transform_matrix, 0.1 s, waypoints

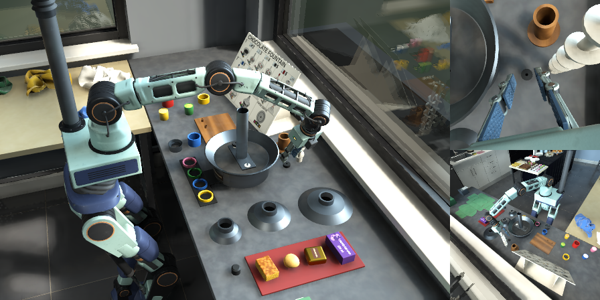R 653 -86 829, -10 41 -90, 97 24 0, 41. Base. Camera -76 -1336 1971, 28 74 -62, 94 -35 0
matrix: -0.214 0.972 -0.100 0.653 0.879 0.236 0.414 -0.086 0.426 0.001 -0.905 0.829; gripper: 0.041
base: 0.000 0.000 0.000

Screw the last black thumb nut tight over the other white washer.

matrix: -0.220 0.970 -0.099 0.652 0.879 0.241 0.412 -0.085 0.424 0.003 -0.906 0.825; gripper: 0.038
